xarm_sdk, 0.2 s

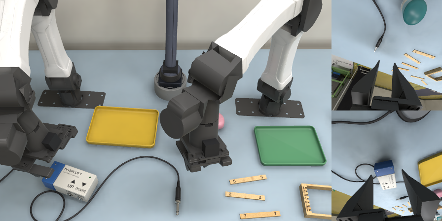R 323 -285 923, 1 23 -97, -96 27 6, 75. L 332 74 957, 37 5 -93, -31 95 -7, 36. Camera 725 35 1606, -64 -4 -76, -6 100 0
right.set_servo_cartesian([323.3, -285.3, 923.2, 176.7, 12.6, -106.6])
right.set_gripper_position(850)
left.set_servo_cartesian([332.0, 74.2, 956.8, -175.6, 21.3, -160.5])
left.set_gripper_position(408)

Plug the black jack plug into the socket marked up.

right.set_servo_cartesian([323.2, -285.3, 923.2, 176.7, 12.6, -106.6])
left.set_servo_cartesian([333.0, 34.3, 941.1, -183.3, 24.4, -175.9])
